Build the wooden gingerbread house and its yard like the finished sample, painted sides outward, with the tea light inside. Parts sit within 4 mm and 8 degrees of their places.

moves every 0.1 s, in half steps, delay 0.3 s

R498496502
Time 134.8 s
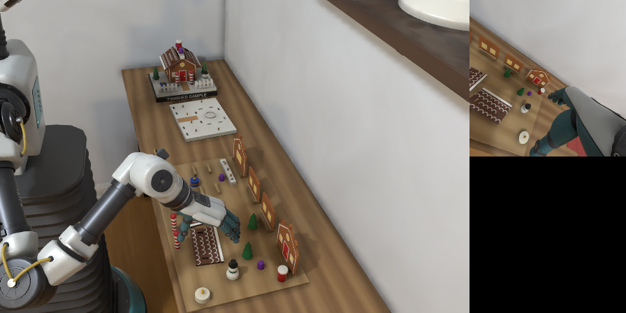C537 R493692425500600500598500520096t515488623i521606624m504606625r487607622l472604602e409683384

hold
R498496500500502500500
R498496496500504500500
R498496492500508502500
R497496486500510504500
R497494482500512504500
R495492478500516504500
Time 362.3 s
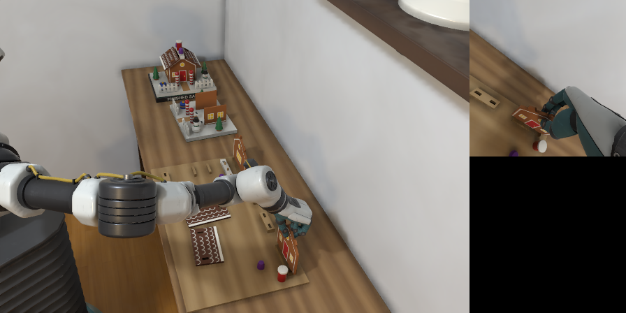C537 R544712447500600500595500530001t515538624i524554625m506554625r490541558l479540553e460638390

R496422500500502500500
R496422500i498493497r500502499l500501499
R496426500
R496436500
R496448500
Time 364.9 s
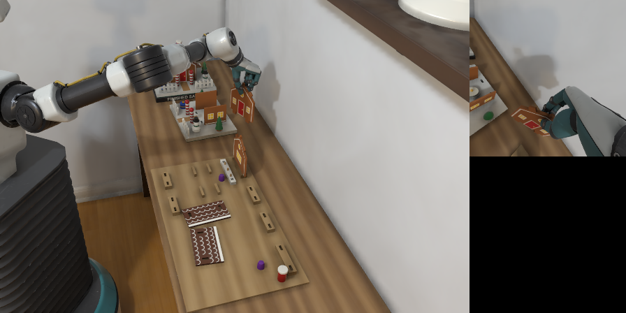C537 R512684584500600499576501565001t515538624i524554625m506554625r490543556l478542551e454624492

R500498494502500500500 B510510514
R500498492
hold
hold
hold
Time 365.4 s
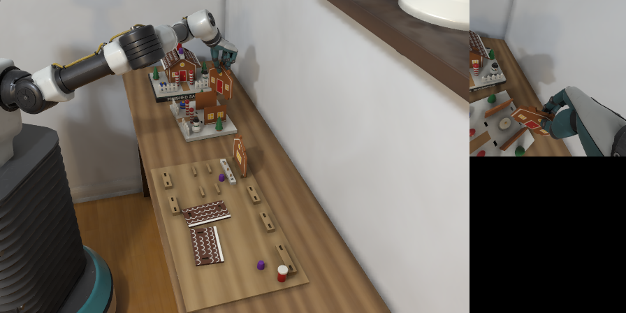C537 R496684616500600500569500572001t515538624i524554625m506554625r490543556l478542551e446625522

hold
hold
hold
hold
R490496499500504500500
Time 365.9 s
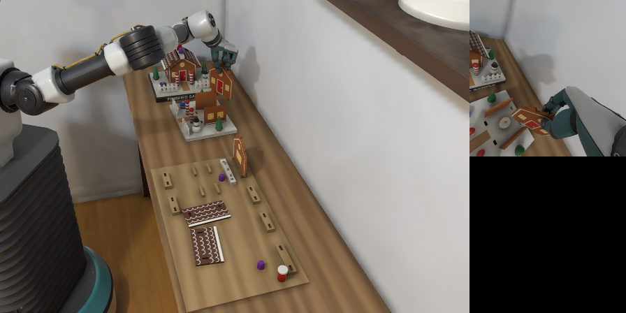C537 R496684615500600500569500572001t515538624i524554625m506554625r490543556l478542551e446625522

R480496501500510498500
R464498504500518498500
R452498507500526498500
R439500509500532498500
R433502510500536498500
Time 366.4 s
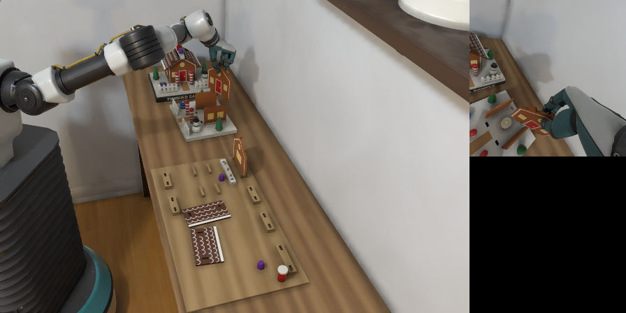C537 R494684615500600500572500569001t515538624i524554625m506554625r490543556l478542551e446624522

R433506510500536498500
R441514511500534498500
R454530507500526500500m500493496
R468544504500518500500
R482558501
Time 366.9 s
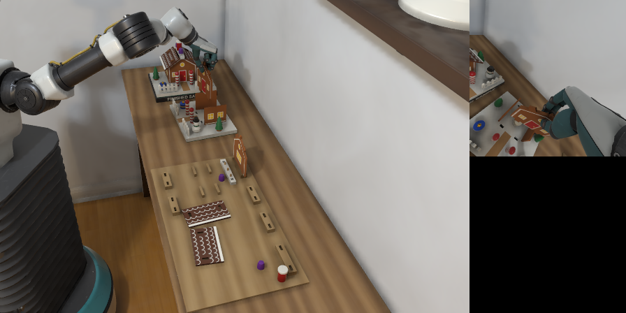C537 R480686618502600500589498546001t515538624i524554625m506554625r490543556l478542551e442618526

R492566500500504500500
R496566498
R498558498
R498544498
R498532498
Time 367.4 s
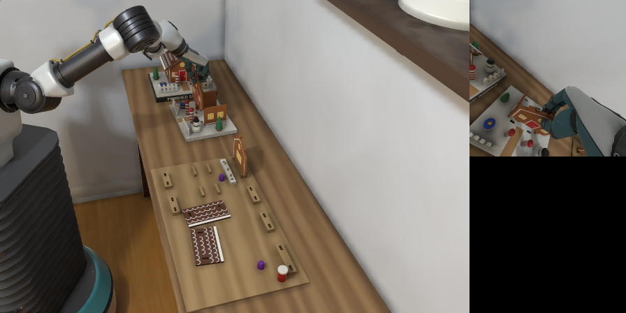C537 R474700619502600499593498536001t515538624i524554625m506554625r490543556l478542551e441617534

R498518498
R498508498
R498500498
hold
hold
